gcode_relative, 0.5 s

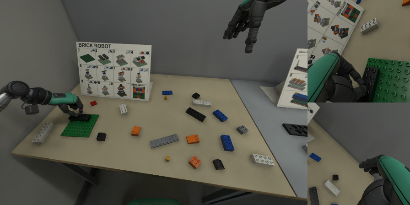R 489 -269 366, 0 0 -100, 100 0 0, 96, tips 15 -12 123, 21 106 124, 4 106 125, -13 107 122, -28 104 102. L 496 347 45, 2 -1 -100, -64 77 -2, 0, tips 16 -39 124, 17 -54 124, 7 -44 72, -10 -40 64, -22 -39 58. Base. Head -2 40. Camera 121 -6 482, 71 -3 -71, -4 -100 0

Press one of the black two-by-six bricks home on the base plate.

T1 G91 G1 X0.1 Y0.2 Z-0.5
T2 G91 G1 X5.5 Y-2.0 Z12.0 A-0.7 B-1.2 C0.3 S2.2
T2 M100 (thumb) -1.0 10.7 2.7
T2 M100 (index) -2.0 -11.3 4.1
T2 M100 (middle) 0.0 0.1 2.3
T2 M100 (ring) 0.1 0.1 2.0
T2 M100 (little) -0.6 -0.1 2.5
M100 (base) -0.1 -0.1 0.0
